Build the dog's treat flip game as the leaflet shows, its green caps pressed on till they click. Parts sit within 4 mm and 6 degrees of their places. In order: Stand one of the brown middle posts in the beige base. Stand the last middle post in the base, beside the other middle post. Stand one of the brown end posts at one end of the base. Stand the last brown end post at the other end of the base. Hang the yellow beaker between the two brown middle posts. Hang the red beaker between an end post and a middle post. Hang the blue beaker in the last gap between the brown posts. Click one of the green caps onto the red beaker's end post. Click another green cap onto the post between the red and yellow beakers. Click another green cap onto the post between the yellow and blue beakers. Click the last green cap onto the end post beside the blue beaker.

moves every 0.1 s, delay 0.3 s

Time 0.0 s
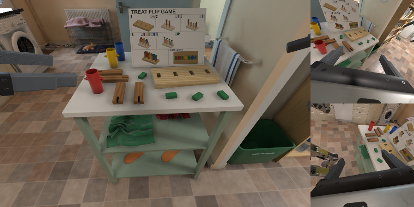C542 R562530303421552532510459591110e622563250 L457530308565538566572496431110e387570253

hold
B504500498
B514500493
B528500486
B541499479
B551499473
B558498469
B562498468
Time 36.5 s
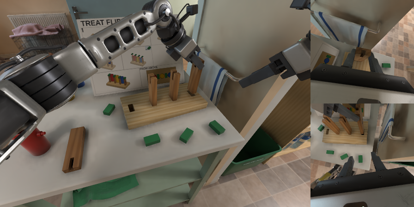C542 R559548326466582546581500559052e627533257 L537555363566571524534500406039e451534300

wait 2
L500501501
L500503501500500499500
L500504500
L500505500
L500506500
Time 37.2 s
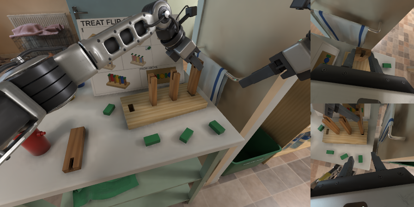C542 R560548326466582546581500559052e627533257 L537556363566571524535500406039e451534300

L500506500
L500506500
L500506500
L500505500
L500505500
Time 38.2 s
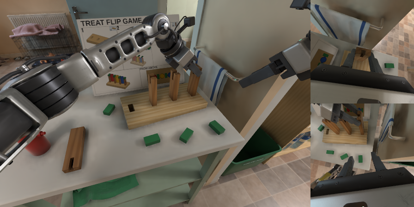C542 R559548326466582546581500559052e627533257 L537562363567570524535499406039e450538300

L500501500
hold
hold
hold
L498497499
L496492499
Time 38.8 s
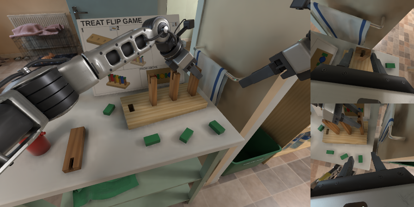C542 R559548326466582546581500559052e627533257 L537564363567570524535499406052e450539300

L493486498
L490481496
L487478495500500501500
L485477493501499502500
L479481488502495505500
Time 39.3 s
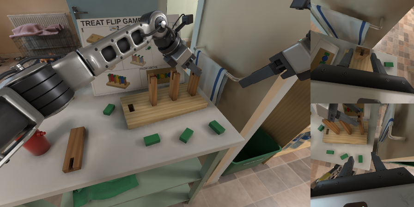C542 R559548326466582546581500559052e627533257 L535560362567570524535499406052e448538300

L471486483503490509503
L463492477503485511500
L457496473503481511500
L452499470502478508500
L450502469501476506504
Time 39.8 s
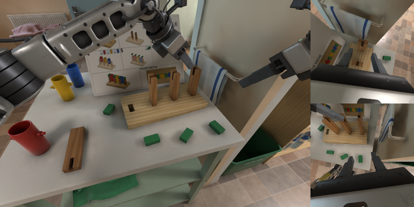C542 R559548326466582546581500559052e627533257 L523550356557575534544507411055e436531300

L449506470500476503500
L450508471498476501500
L451511471496476500500
L452514472496476499500
L451519472494476497500
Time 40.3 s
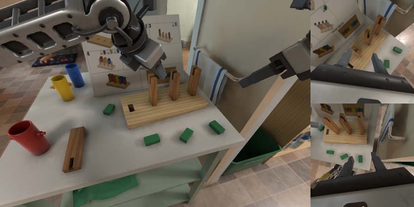C542 R559548326466582546581500559052e627533257 L497550340529579554576515436059e415525294

L450523471493476496503
L450525471491476496500
L452528472490476497500
L454530473489476497500
L456532473488477497500
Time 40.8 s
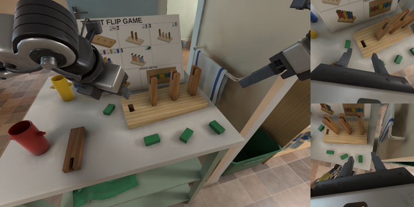C542 R560548326466582546581500559052e627533257 L470559324509583555596507474062e398528284

L459533475488479497500
L464531478489481497500
L474524484492486498500
L484515490494491499500
L492507495
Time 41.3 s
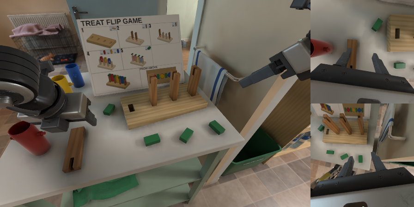C542 R560548326466582546581500559052e627533257 L447576310494593537599500515062e383535269

L497502499499498500500
hold
hold
L500500500
hold
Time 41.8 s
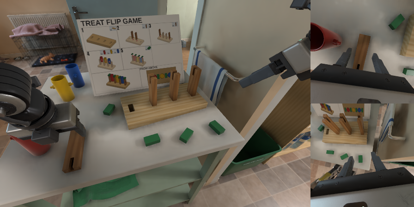C542 R560548326466582546581500559052e627533257 L440581306492595530596500528062e379538261

L500501500
L500507501
L500514502
L499520503
L499523504
L499519503
L500512501
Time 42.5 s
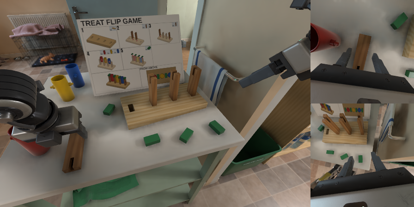C542 R559548326466582546581500559052e627533257 L440585307492595530596500527062e379539261

L500505501
hold
hold
L500500500500500500466
hold
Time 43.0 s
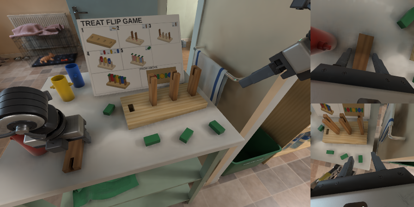C542 R559548326466582546581500559052e627533257 L440593308492595530596500527062e379542261

hold
hold
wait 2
R496498498501496500500 L500496500
R489496496503490499497 L500492500e501494502
R478492494506482497500 L502486501498500498500e501491503
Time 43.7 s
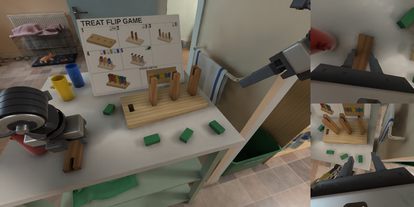C542 R559548326466582546581500559052e627533257 L440593308492595530596500527039e379542261

R467488492508475495500 L505481502496498494500e500491502
R458486489511470494500 L511477505492496488500
R451486488512468494497 L519475508488494483500
R445487488513467493500 L528474510484493479500
R441488489514467493500 L535474512482492476500
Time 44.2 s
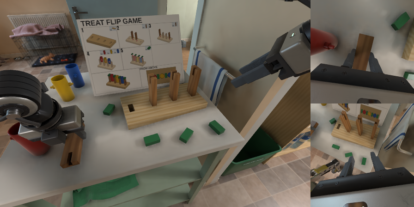C542 R548543323457580543559489580049e625535262 L441586308497597526595495530039e379539261

R439490488514468493500 L538476513481491475500
R438493488514469493496 L538479513481492475500
R438498488514468493500 L532484511482493476500
R438503488514468492500 L523489509484495479500
R440509489514469493500 L513494506488496485500
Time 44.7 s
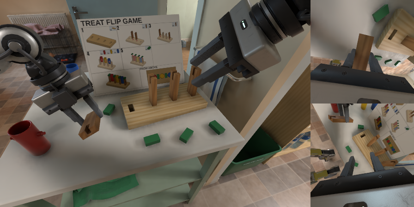C542 R518537316445577532501462592042e609537288 L458572315536593497582470548039e385539270

R444515490513469493500 L505497503493498490500
R451521491512471494500 L502499500497499495500
R458524492511474494500
R471521494508481496500 L500500500
R483514497504488498500
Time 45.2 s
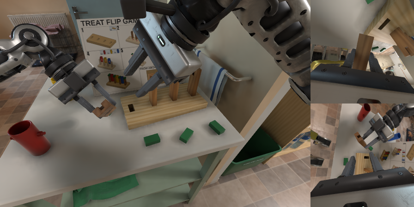C542 R486542310441579517446446564042e581536306 L467568318562576481568460562039e389544274

R493507499502494499500
hold
hold
R500500500
hold
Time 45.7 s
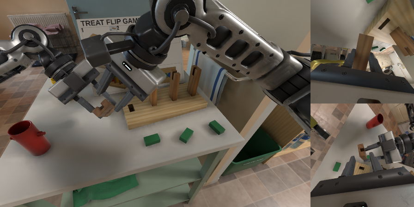C542 R474550308443581511428444541042e570539309 L467568318562576481567460562039e389544274

hold
R497504501
R493509501
R489516502
R486521503
R486520502
R488516502
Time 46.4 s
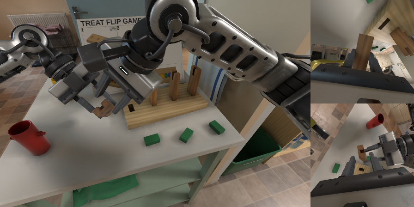C542 R472552308442581511429443541042e569540309 L467568318562576481567460562039e389544274

R492511501
R495507501
hold
hold
R500500500500500500466
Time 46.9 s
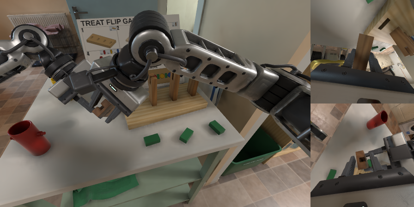C542 R466561309442581511429444541042e564544309 L467568318562576481567460562039e389544274

hold
hold
hold
hold
hold
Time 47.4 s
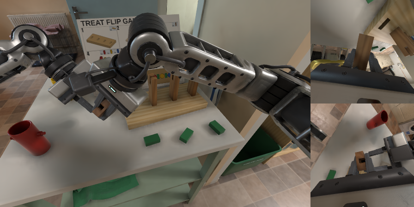C542 R466561309442581511429443541018e564545309 L467568318562576481567460562039e389544274

L500500500500500500519
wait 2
R500500500
L499499500
L497496501
L493492502
L490487503
L487484504
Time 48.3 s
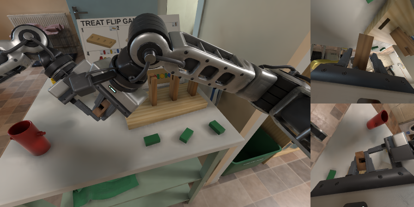C542 R466562309442581511429444541018e564545309 L467568318562576481567460562058e389544274

L485482505501501501500
R501497502499502501500 L483483504504502502500
R503491504497505501500 L481486504509504503500
R505483509493512502500 L479490504516507506500
R507474514489519503500 L477492503524510509500
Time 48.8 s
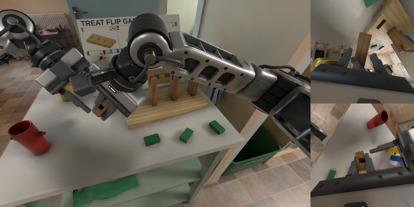C542 R466562309442581511429444541018e564545309 L461561320562576481568460562058e388541274

R508471517486524504500 L474493500528512511500
R508473516486527505500 L471492498528513513500
R507479516487528504500 L469491496527513514500
R507484515487527504500 L469490494526513515500
R506489514488526504500 L469491492525513516500
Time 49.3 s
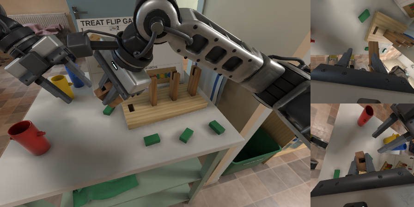C542 R469551315442580513446449567018e565540309 L449555321550587501581453536058e383536267

R505493515489527504500 L470490491525513517500
R505497515490528504500 L472492490523512518500
R504500514490529504500 L475493490520510518500
R504503515491530504500 L481495492515508515500
R504506516492530504500 L488497494510505511500
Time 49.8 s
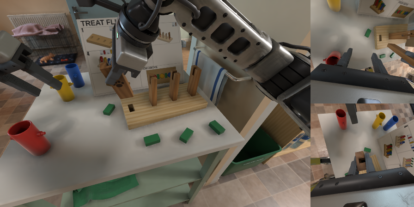C542 R472544323445580524491466594018e565536310 L433550318528589536596472494058e374533250

R503509517493531505500 L494499497506503506500
R503512518494532506500
R503514519496533507500 L499500500
R504516520497533508500 L500500500500500500500
R503517520499531508500
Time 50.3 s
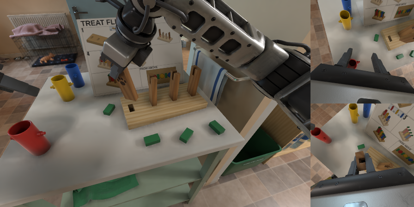C542 R474546332456581539545483587018e562535310 L424548314514582556597500477058e371531236

R502518519500529508500
R502519515500523506500
R501519509500514504500
R501515504501507502500
R501510501
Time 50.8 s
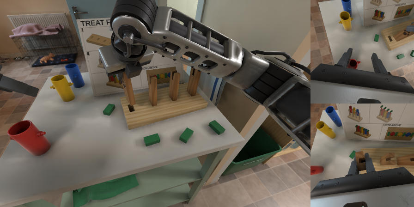C542 R476554342473578557588497548018e558540310 L424548314513582556597500477058e371531235

R500505500500500500500
R500503500
hold
hold
R500499500
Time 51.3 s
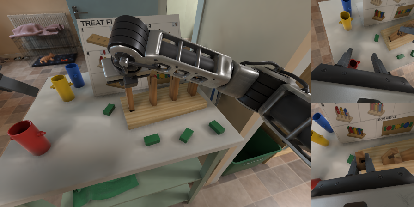C542 R476561345478576561594500535018e557543310 L424548314513582556597500477058e371531235

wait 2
R500500500
R500502500
R500504500501499501500
R500505501
R501505501
R500505500
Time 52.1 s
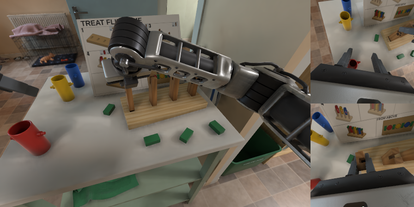C542 R476562345477576560594500535018e557544310 L424548314513582556597500477058e371531235

R500506499
R500508500
R500506500
R500505500
R500505500
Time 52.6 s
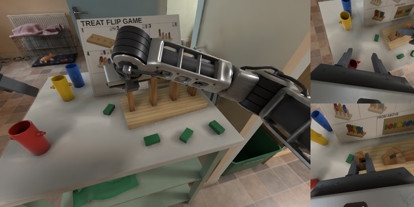C542 R477565345476576561593500536018e558545309 L424548314513582556597500477058e371531235

R500505500
R500504500
R500504500
R500503500500500500516
R500502500
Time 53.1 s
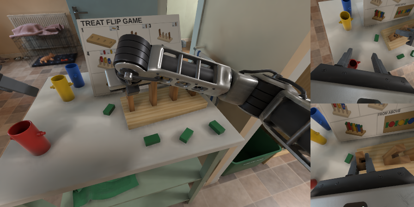C542 R477568345476576561593500536018e559547309 L424548314513582556597500477058e371531235

hold
hold
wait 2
R500497499 L498502507499504501500
R501493497 L495504515499508501506
R502488494 L490508528498515501500
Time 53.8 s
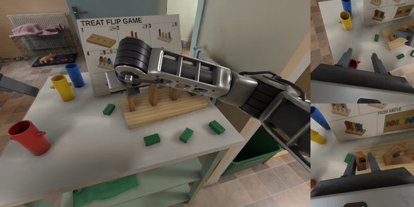C542 R477569345476576561593500536034e559548309 L424548314513582556597500477058e371531235

R503483492 L485510538497520501504e503503522
R504478491 L481511546498522501500e507505530
R507477490500499499500 L478510549500523500503
R514477490500494497500 L477513550500522499500
R523479490500490496500 L478515550501520499500
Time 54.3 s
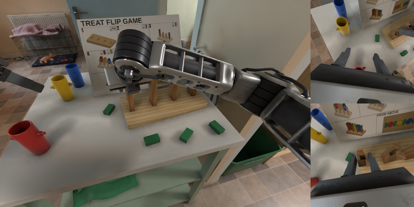C542 R477564343476576561593500536034e559546309 L420551325523584549590500457068e372533242

R535483489500485494500e535496495 L482518547503519498500
R545486488499482493500 L485519542504517497500
R551490486499481493500 L490517531504512498500
R555493485499483494500 L495513520503507499500
R557494484498485496500 L498505509
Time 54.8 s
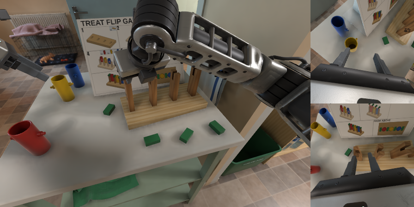C542 R488553337472577558587495549034e568541309 L408558351543583537567499426071e380537263

R557496484497487497500 L499501503500501500500
R556498485496490499500
R555499487496493501500
R550499489496495503500
R543498491495497504500
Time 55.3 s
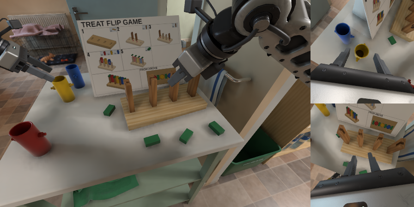C542 R517549329464581546568489573034e598542296 L405564361550580534557500418071e387538273

R531499495496499504500
R520500498497500503500
R510500500
hold
hold
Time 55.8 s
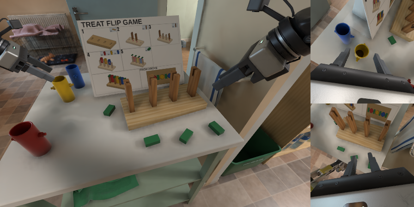C542 R541549324456582537562498578034e619541273 L405565361550580534557500418071e387538273

hold
L502505501
L503511502
L506519504501500500500
L507523505
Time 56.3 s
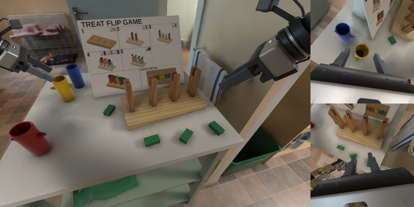C542 R544549323455582536562500578034e621540271 L405565361550580534557500418071e387538273

L507523505
L506518504
L504513503
L502509502
hold
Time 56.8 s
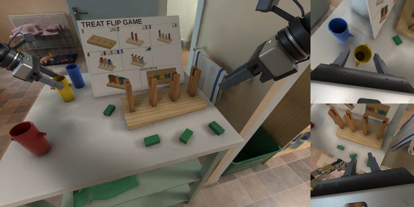C542 R544549323455582536562500578034e621540271 L408575363550580534557500418071e388542273

L500501500
L500500500500499500467
L500500500
hold
hold
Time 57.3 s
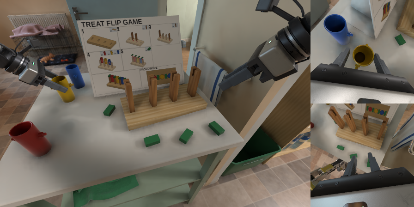C542 R544549323455582536562500578034e621540271 L409578364550580535557500418071e389544274

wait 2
L500496500
L501492500
L504485498
L508478494
L517471487499501500500
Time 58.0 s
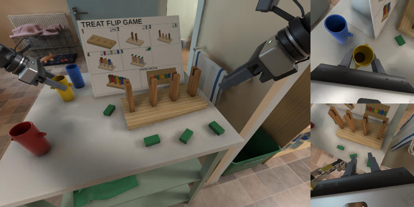C542 R544549323455582536562500578034e621540271 L409577364549580535557500418049e388544274

L526467480
L535467474499500499500
L539469470
L542474469
L543478469499500499500
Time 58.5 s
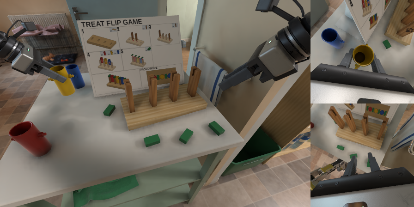C542 R544549323455582536562500578034e621540271 L418564357549580534557500418049e385540271

L544482470
L545484471
L547486471
L549489472
L551492473
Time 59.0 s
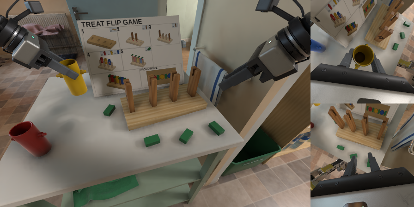C542 R544549324455582536562500578034e621540271 L441551341550580534558499418049e382538266

L553493476
L554496480
L554498485
L555501492
L555502499e536492532
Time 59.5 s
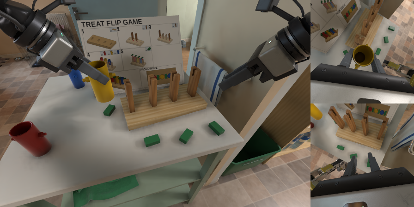C542 R544549323455582536562500578034e621540271 L469546327550580533557499418049e386535272

L553504510501500500500e540491529
L549506520
L543507530
L535507536501501500500
L523508537
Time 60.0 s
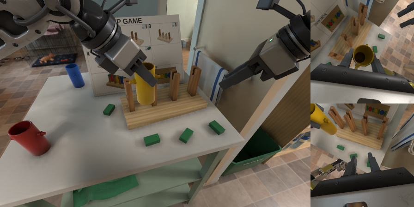C542 R544547323455582536562500578034e620540271 L498546327549580533557499418049e404530289

L512509534
L502509529
L496510523
L493510519
L494509516
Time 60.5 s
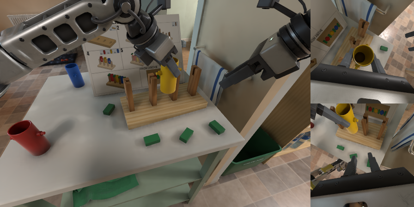C542 R544547323455582536562500578034e620540271 L512551344550580533556499417049e422530297

L495507512
L497504507
hold
L500500501
L500500500
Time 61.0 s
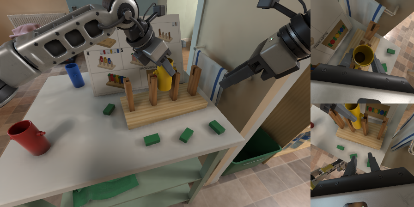C542 R544547323455582536562500578034e620540271 L509555353550580534556500417049e424533298

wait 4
L500501500
L500502500501499500500
L500504500501498500500
L500505500
L500505500
L499506500
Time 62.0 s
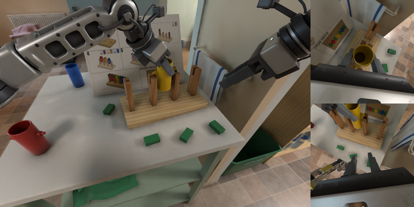C542 R544547323455582536562500578034e620540271 L509556353550580534557500418049e424533298

L499506500
L500506500
L500505500
L500505500
L500506500
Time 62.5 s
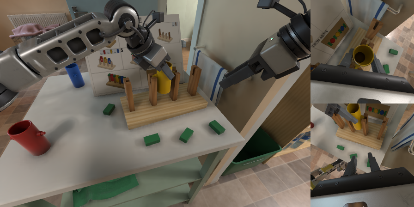C542 R544547323455582536562500578034e620540271 L509559353549580535558500419049e423535297

L500506500
L500506500
L500506499
L500505499
L500504500
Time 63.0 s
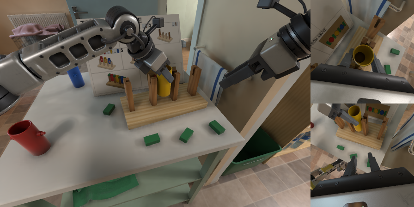C542 R544547323455582536562500578034e620540271 L509562353549580535558500419049e423537297

L500503500500500500513
hold
hold
hold
hold
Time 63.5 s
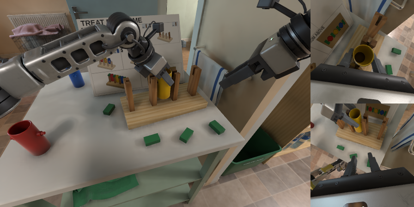C542 R544547323455582536562500578034e620540271 L509565353549580535558500419063e422538297

hold
L499497500
L498493499
L496487497
L493482495
